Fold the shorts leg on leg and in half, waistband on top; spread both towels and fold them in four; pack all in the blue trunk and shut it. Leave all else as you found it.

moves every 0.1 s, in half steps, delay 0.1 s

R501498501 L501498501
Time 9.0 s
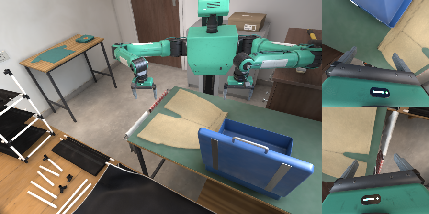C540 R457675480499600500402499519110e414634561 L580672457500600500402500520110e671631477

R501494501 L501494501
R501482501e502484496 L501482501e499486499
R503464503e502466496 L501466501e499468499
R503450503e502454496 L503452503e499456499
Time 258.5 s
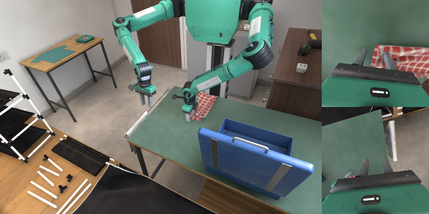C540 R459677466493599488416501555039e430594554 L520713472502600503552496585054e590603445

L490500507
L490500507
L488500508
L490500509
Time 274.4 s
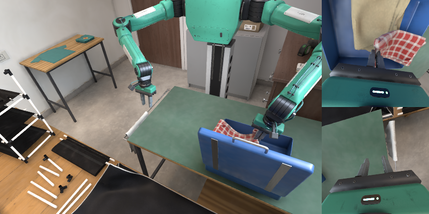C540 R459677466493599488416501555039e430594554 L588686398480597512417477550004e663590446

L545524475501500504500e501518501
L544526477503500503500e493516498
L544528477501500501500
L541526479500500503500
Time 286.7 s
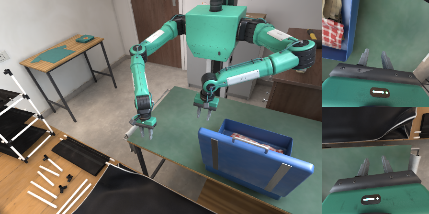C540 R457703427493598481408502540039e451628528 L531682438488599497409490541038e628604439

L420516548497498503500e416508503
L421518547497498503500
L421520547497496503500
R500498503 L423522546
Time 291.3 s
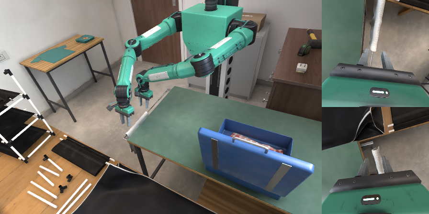C540 R423706458489598482418502557039e440629558 L446705498484599494415489552038e537620465

R504528502500500500503 L503530503500500500503
R504530504 L503532503
R503530503 L501532501
R504530502 L500530500
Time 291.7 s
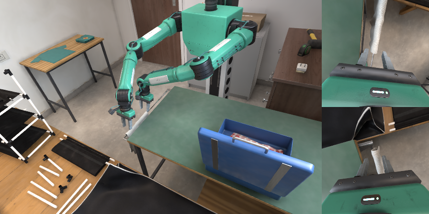C540 R424713458490598482418502557042e441633557 L446712498484599495415489552041e536625466

R504530502 L501530501e495518510
R503530503 L501530501499500501500
R503530503 L501530501
R503528503 L503530500
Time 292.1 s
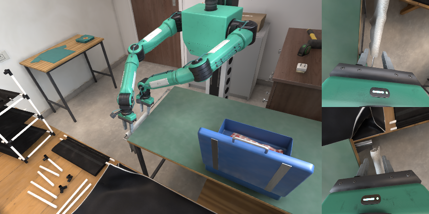C540 R424720458490598482418502557042e443637556 L446719498484598494415489552041e535628468

R504528502 L503526500
R501520501 L503520500
R501512501 L503514503
hold
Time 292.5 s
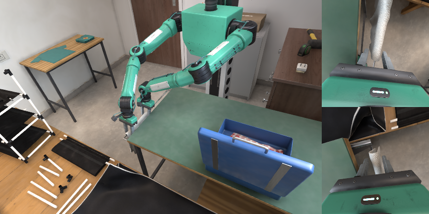C540 R424726458490598482418502557042e445640555 L446725498484598494415489552041e535632469

hold
hold
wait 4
R501496504500502500497 L503498500500500500497
hold
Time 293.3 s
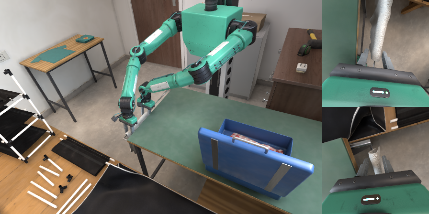C540 R424726458490598482418502557042e446641555 L446725498484598494415489552041e535633470

R501498501501500501497 L501498501500500500497
hold
R504498502500500500497 L501498501500500500497
hold
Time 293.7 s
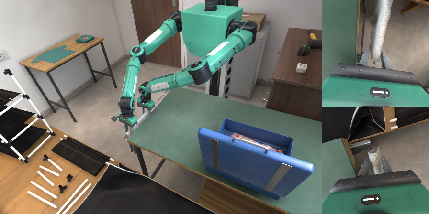C540 R424726458489598483418501558033e446641555 L446725498484598494415489552032e535633470

R501496501500500500497 L503498500500500500497
hold
R503498500499500501497 L503498500500500500497
hold
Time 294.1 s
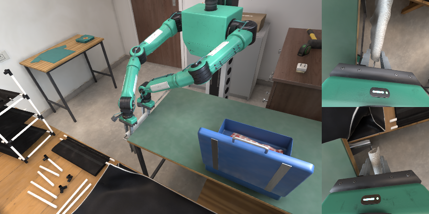C540 R424726458489598483418501558027e446641555 L446725498484599494415489552026e535633470

R503498503500500500497 L503498500500500500497
hold
R503496503500500500497 L503498500500500500497
hold
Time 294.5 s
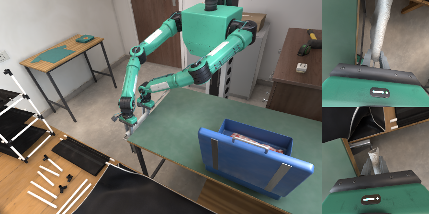C540 R424726458489598482418502558022e446641555 L446725498484599494415489552022e535633470

R501496501500500500497 L504498499500500500497
hold
L506498497500500500497
hold
hold
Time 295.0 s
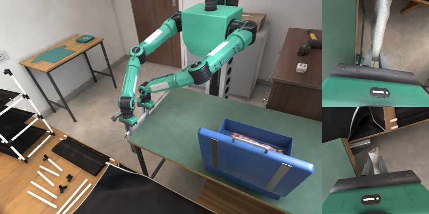C540 R424726458490598482418502558020e446641555 L446725498483598495416488552019e535633470

hold
hold
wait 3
R503494503 L506494497
R503490503 L506490497
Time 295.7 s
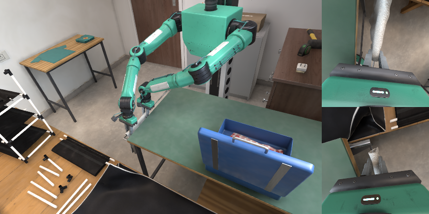C540 R424726458490598482418502558020e446641555 L446725498483598495416488552019e535633470

R503486503 L506486497
R503482503 L506482497
R504478502 L506478497
R503476500 L504476499
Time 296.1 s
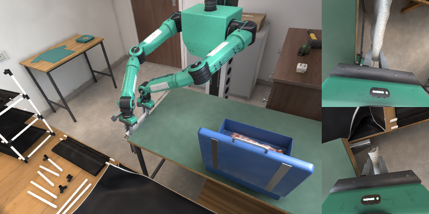C540 R424725459490598482418502558020e445640555 L446725498484599495415489552019e535633469

R503478500499500501497 L504478499
R503478500 L504476499
R504478502 L504476499
R504474502 L503476500e496486501
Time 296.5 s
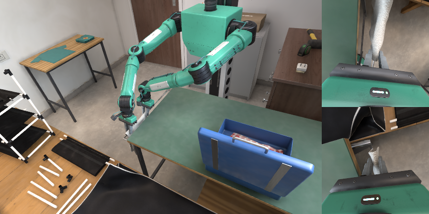C540 R423724458490598482418502557020e444639556 L446723498484599495415489552019e535632469

R504478502 L503478500499500501500
R503492503501500501497 L503488500499500501497
R501500501 L501496499
R503500500501500499497 L500498500500500500497
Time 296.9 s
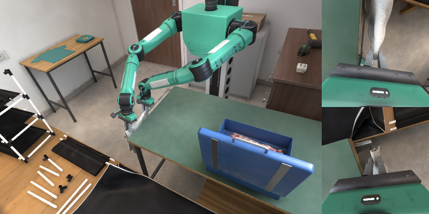C540 R424720458489598482418501557014e443637556 L446720498483598494415489552014e535629468

hold
R503496503500500500497 L504498502500500500497
hold
R504498502500500500497
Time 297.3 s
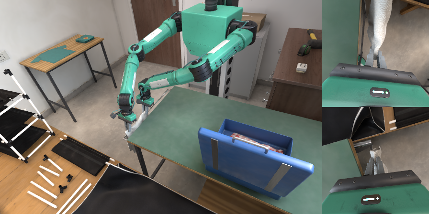C540 R423720458489598482418501557008e443637556 L446719498483598494415489552012e535629468

hold
hold
hold
hold
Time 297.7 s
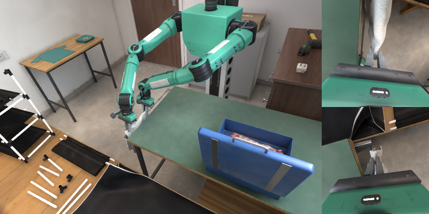C540 R424720458489598482418501557006e443637556 L446720498483598494415489552012e535629468

R504498502500500500507
hold
R501498501500500500507
hold
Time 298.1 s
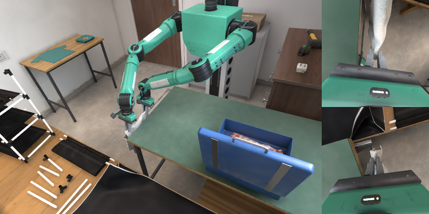C540 R424720458489598482418501557006e443637556 L446720498483598494415489552012e535629468

hold
hold
hold
hold
hold
